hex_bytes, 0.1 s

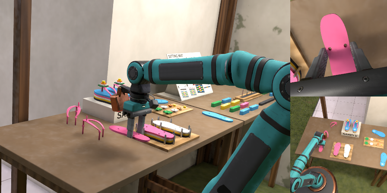R 11 443 1198, -1 100 -1, -62 -1 -78, 45. Camera 526, 3 25 97, 99 -11 0

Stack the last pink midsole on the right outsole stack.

7F76D57EF7FB7F98039EE
